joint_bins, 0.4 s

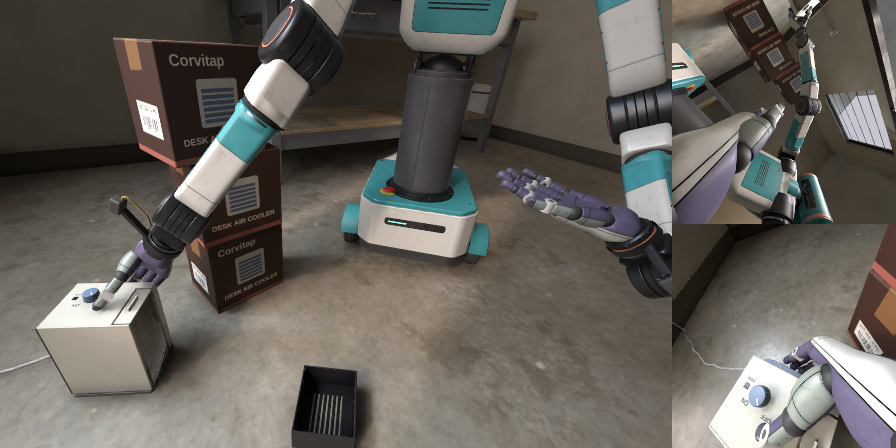R joints 79 0 127 45 19 9 4, 584 -527 158, 69 -38 -62, -71 -52 -47, 88, tips 15 -4 122, 21 98 121, 4 99 123, -13 100 119, -28 98 100. L joints 25 31 -20 69 151 -110 77, 420 187 456, 4 -35 93, 33 89 32, 27, tips 56 -104 74, 27 -141 92, 5 -150 97, -17 -142 92, -40 -121 80. Torso joints 8. Camera 919 -44 575, -85 -19 -49, -24 97 5

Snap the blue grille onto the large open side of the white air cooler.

126 129 127 125 128 130 129 241 128 128 128 128 128 128 128 128 128 128 128 128 128 128 128 128 128 128 128 128 128 128 73 128 128 128 128 128 128 128 128 128 128 128 128 128 128 128 128
